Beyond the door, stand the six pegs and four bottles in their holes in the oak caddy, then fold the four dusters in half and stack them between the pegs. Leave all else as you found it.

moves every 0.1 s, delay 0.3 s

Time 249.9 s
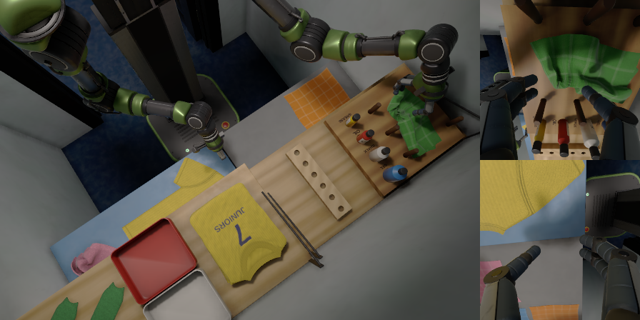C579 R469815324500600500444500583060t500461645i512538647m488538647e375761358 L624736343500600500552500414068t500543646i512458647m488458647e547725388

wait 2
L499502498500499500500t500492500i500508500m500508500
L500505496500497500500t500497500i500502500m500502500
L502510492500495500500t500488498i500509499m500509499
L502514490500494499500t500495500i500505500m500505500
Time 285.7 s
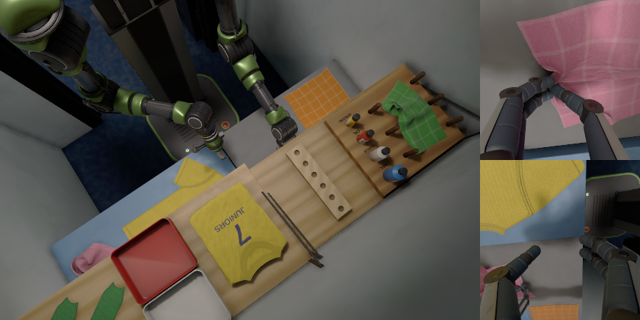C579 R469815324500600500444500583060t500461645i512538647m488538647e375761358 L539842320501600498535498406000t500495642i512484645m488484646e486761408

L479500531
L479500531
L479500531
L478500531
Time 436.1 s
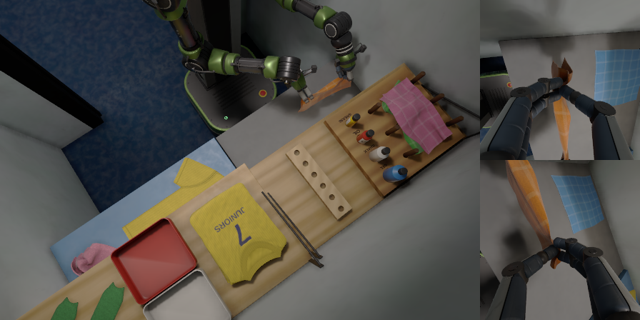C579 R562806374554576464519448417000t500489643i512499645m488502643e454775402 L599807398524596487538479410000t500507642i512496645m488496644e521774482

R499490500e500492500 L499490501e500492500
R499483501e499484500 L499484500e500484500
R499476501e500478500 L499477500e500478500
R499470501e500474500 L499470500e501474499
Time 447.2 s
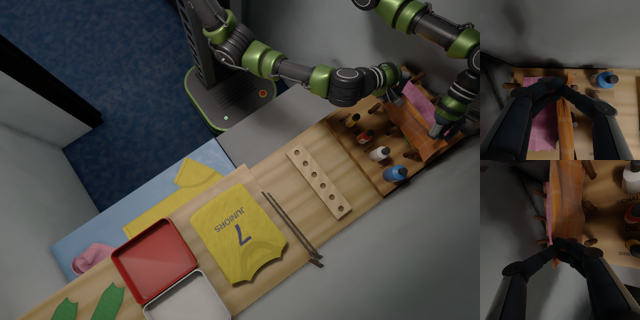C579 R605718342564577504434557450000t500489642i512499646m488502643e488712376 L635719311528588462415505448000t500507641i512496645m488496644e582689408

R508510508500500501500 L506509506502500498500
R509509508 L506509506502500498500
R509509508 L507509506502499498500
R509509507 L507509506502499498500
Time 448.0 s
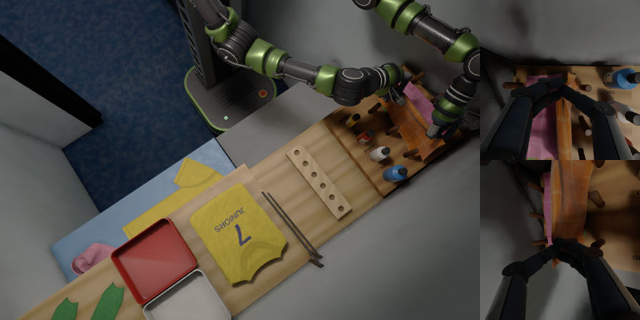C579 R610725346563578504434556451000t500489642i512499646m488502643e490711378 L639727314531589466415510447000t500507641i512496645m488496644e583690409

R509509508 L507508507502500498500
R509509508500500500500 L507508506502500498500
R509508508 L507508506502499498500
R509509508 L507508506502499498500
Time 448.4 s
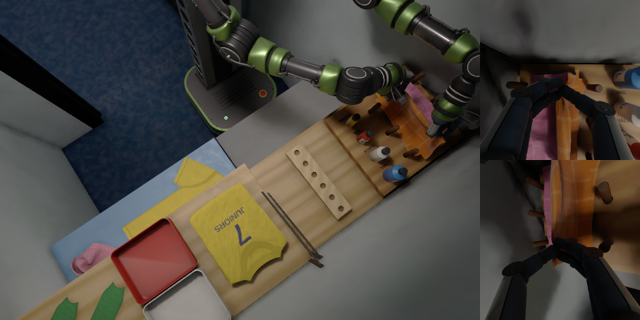C579 R613729349562578505433556452000t500489642i512499646m488502643e492711379 L642730316533589468416513448000t500507641i512496645m488496644e583690409

R509508508500501500500 L507508507502500498500
R509509508 L507508507502500498500
R509509508 L507508507502500497500
R508510508501500500500 L506509506
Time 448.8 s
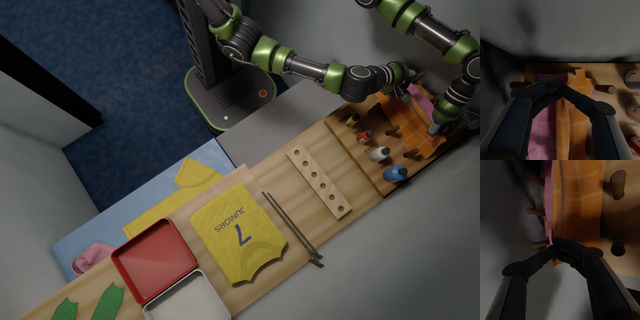C579 R617732351562578505433556452000t500489642i512499646m488502643e494710380 L645733318535589470416516448000t500507641i512496645m488496644e584689410

R508510507 L506509506502500498500
R508509507 L506509506502500498500
R508510507500501501500 L506508506502500498500
R508510507 L505509506
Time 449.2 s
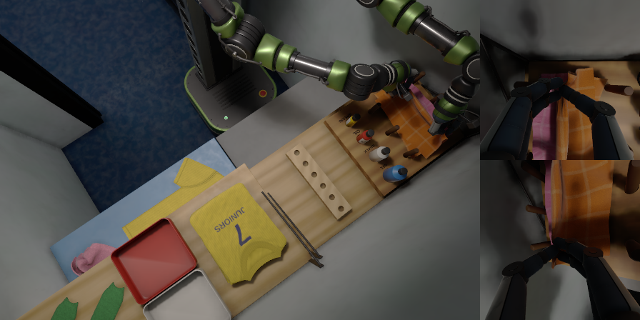C579 R621735354562578505433556452000t500489642i512499646m488502643e496709380 L648736320537588472417519448000t500507641i512496645m488496644e585689410

R508510507 L506509506501499498500t500487494
R507510507 L506509507501500498500
R507509507 L506509506502500498500
R506508506501500500500 L504507506i500512494
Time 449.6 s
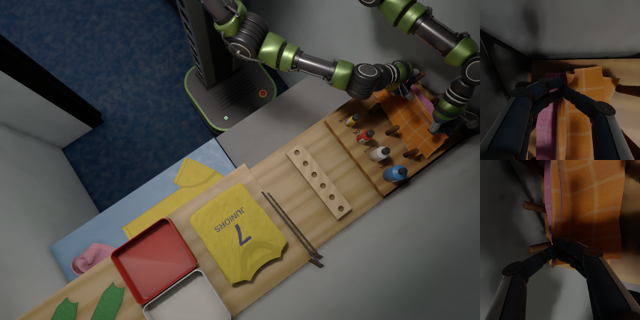C579 R624739356561579504432556453000t500489642i512499646m488502643e498707381 L651739322539588474417521448000t500507641i512496645m488496644e586689410

R504507505 L503505504501500499500
R502503503
R500501502 L499500501500500499500
hold
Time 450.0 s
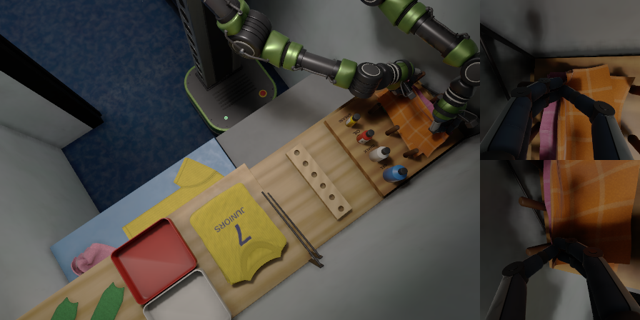C579 R627742358561579505432556453000t500489642i512499646m488502643e500706381 L653743323540588476417524449000t500507642i512496645m488496644e586688411

hold
hold
L498499501
hold
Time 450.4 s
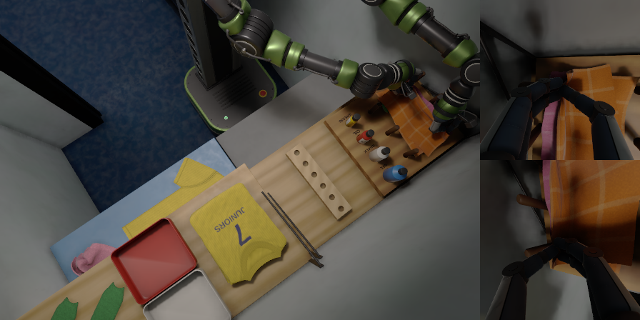C579 R627743358561579505432556454000t500489642i512499646m488502643e501705381 L654743324541588476418524449000t500507642i512496645m488496644e586688411

hold
L497499502
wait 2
L498498501
hold
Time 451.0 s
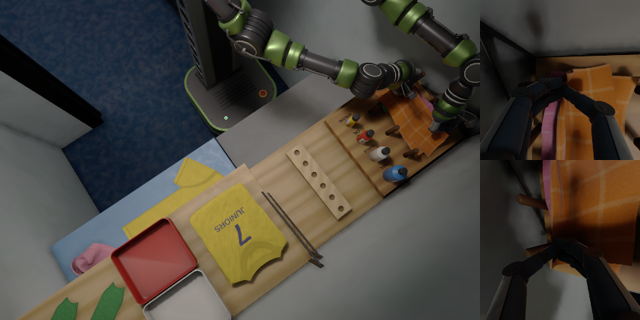C579 R627743358561579505432556454000t500489642i512499646m488502643e501705381 L653744324541588476418524449000t500507642i512496645m488496644e586689411

hold
L498500501
R499500501 L498502501
R500501502 L498504501
R501502502 L498505501
R501502502 L499505501
R500502502 L499505501
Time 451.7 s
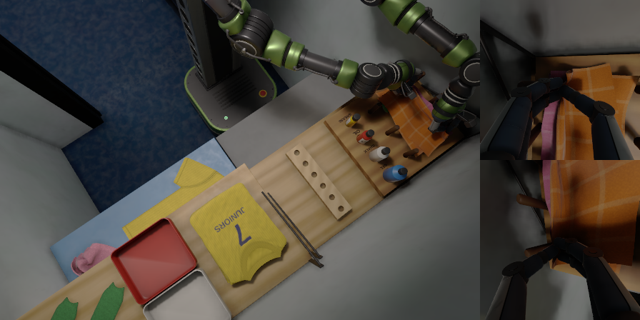C579 R628744358561579505431556454000t500489642i512499646m488502643e501705381 L653744324541588476418524449000t500507642i512496645m488496644e586689411

hold
hold
hold
hold
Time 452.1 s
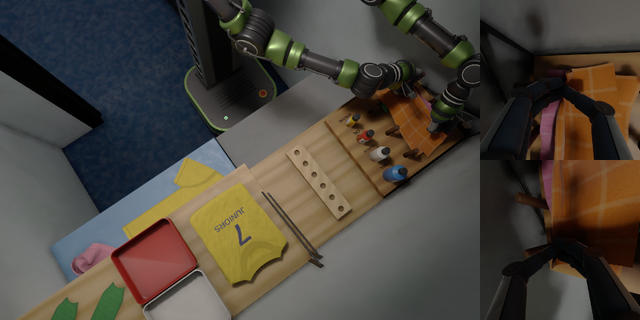C579 R628745359561579505432556453000t500489642i512499646m488502643e502705381 L654746324541588476418524449000t500507642i512496645m488496644e586689411

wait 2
Rt500512494i500488493m500495497 Lt500490495i500510495m500509496
Rt500504499i500501498m500504501 Lt500499499i500500498m500499499
Rt500494502i500515501m500514503 Lt500510503i500489501m500489502
Rt500490503i500517501m500516503 Lt500514504i500486502m500486502
Rt500488503i500519501m500513502 Lt500513504i500487502m500487502
Rt500494502i500510501 Lt500506502i500493501m500493501
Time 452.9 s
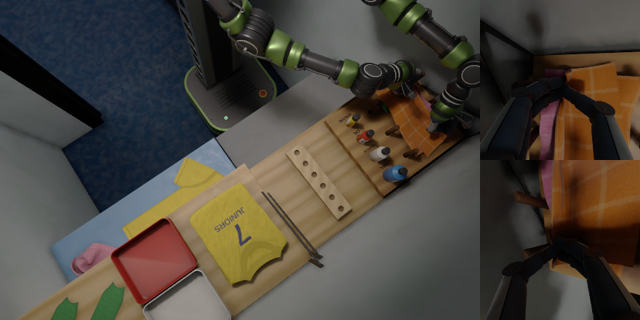C579 R628745359561579505432556454000t500490642i512501645m488504644e502705381 L654746324541588476418524449000t500507642i512494645m488494645e586689411

Lt500502500
hold
hold
hold
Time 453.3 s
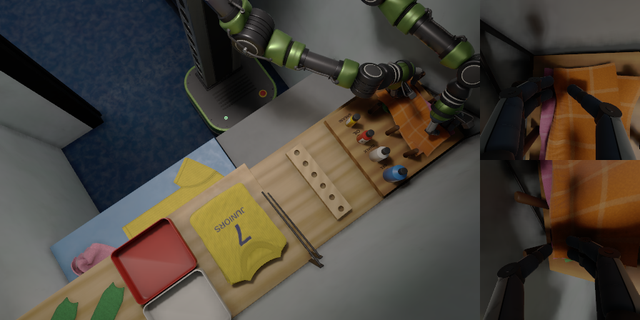C579 R628745359561579505432556454024t500479646i512520647m488519646e502705381 L654746324541588476418524449023t500521646i512481647m488481647e586689411

R498494500 L497493501
R496488500 L497487501
R495479501 L496479501
R493473501 L495474501
R491470499 L493470500499500501500
R489470497499500499500 L491469498498500502500
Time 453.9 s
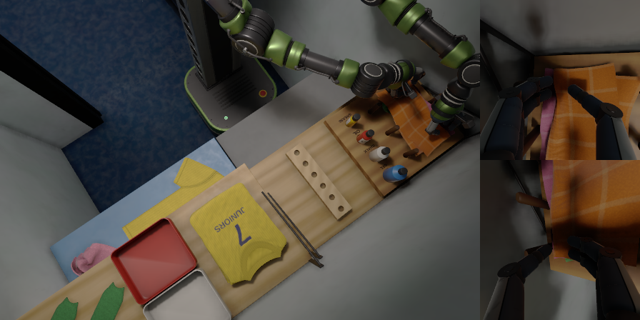C579 R628743359561579505431556454024t500479646i512520647m488520647e501705381 L654744324541588476418524449023t500521645i512481647m488481647e586689411

R486472495499499499500 L489469495497500503500
R484473493499499499500 L487470492496499504500
R483474492499498499500 L486471491496499504500
R483474491499498499500 L485472491496500504500
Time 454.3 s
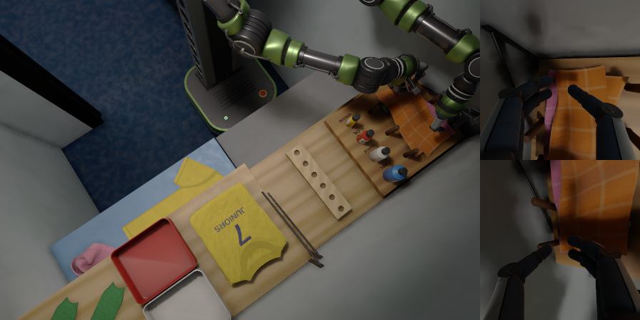C579 R626734358562579505432556453024t500479646i512520647m488520647e499707381 L652735324540588475417523448023t500521645i512481647m488481647e586690411

R482475491499498499500 L485472491495500504500
R482475491498499499500 L485472491495500504500
R482475491499499499500 L485472491495500505500
R483475491499499499500 L485472491495500505500
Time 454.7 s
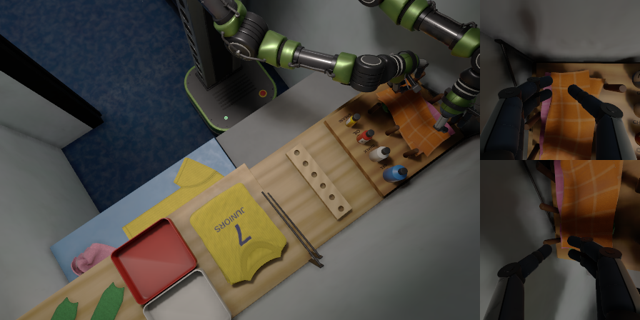C579 R621725355562578505433556451024t500479646i512520647m488520647e496708380 L648726320536589471417517447023t500521645i512481647m488481647e585689410

R485478492499499499500 L487476493496500504500
R488483495 L489481494497500503500
R492490497 L493488497
R495495499500499500500
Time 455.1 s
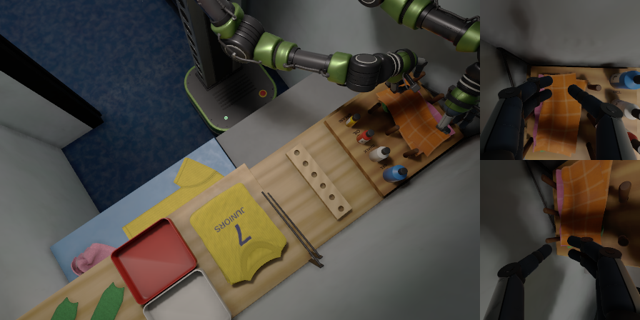C579 R616718352563577505435556450024t500479646i512520647m488520647e494709379 L643717317532588466416509446023t500521645i512481647m488481647e585688409

R497498500 L497497500
hold
hold
R495499502t500497500i500504500m500504500 L499498506499497501500t500504500i500496500m500495500
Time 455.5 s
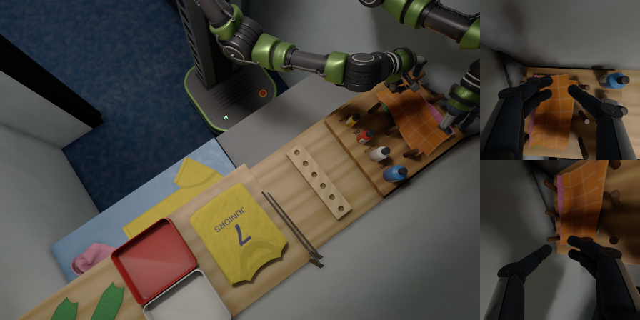C579 R613714351563577505435556449024t500479646i512520647m488520647e494709378 L641714316530588464416506446023t500521645i512481647m488481647e585688409

R490499505500501501500t500491500i500509500m500509500 L500498512499493502500t500509500i500490500m500490500
R484499508500501502500 L501497520498487503500i500491500
R479499510500501503500 L500496526498483504500
R477500510500501503500 L499496530498481505500m500498500
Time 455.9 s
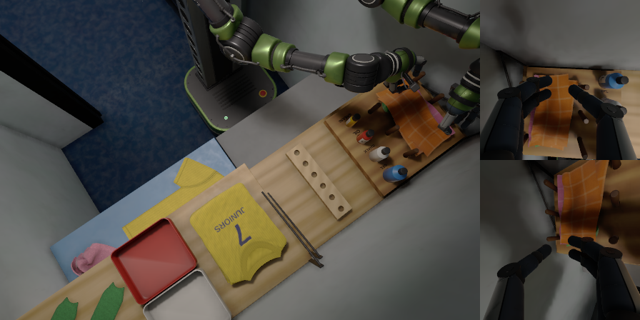C579 R612714351563577505435556449031t500476646i512523647m488523647e493710379 L641713317530589464418505444031t500525645i512477647m488476647e585689410

R476501510501502504500 L497496531498481506500t500501500
R477502509501502504500 L494497529498480506500
R478502507501502504500 L492497527498480506500
R478503506500502504500 L490498526497480507500
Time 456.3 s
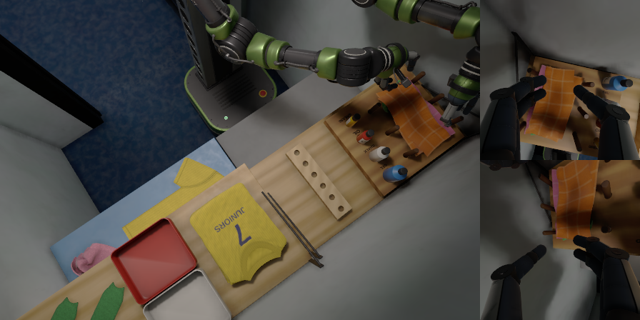C579 R606715354560580504432554450042t500470646i512529647m488528647e489713381 L642712326532589468430499428041t500530645i512471647m488471647e582696415

R478503506500502504500 L489498526497481507500
R478503506500503505500 L488498527497481507500
R478503507500503505500 L488497527497480506500
R478503506500503505500 L488498528498480506500
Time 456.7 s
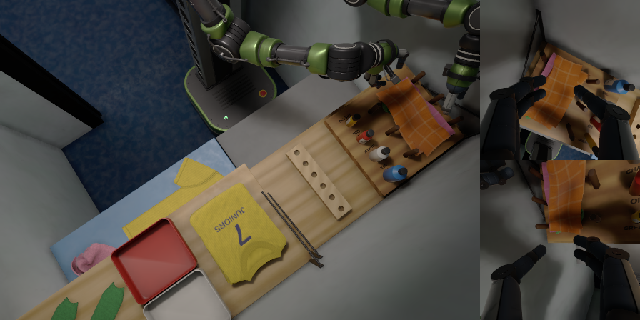C579 R599716356557582503429551452042t500470646i512529647m488529647e485716383 L639712335531591473448492415042t500530645i512471647m488471647e578703421

R478504506500502504500 L488498528497480506500
R478506507500502505500 L485499530497480505500
R478508507499503505500 L482500532497480504500
R479510509499504506500 L478501536498480503500
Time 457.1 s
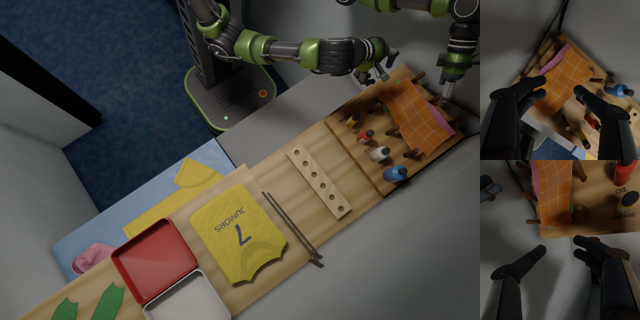C579 R592717358552585501425547454042t500470646i512529647m488529647e481718385 L636711344530592477469486406042t500530645i512471647m488471647e574709426

R479512510499504506500 L474502539498480503500
R479512510500505506500 L472503541498479502500
R479513510500505506500 L471504542498479501500
R479514510500505506500 L471504542498479501500
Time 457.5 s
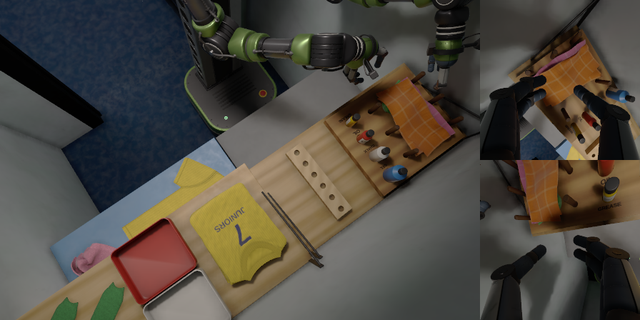C579 R585721361547588499420542457042t500470646i512529647m488529647e477721388 L630712355531593481492482402042t500530645i512471647m488471647e567716434

R480516510499505506500 L471507541497481501500
R482518509499504506500 L472513540497483501500
R484520510499504506500 L473520538496487501500
R486523510500504505500 L474529535495490500500
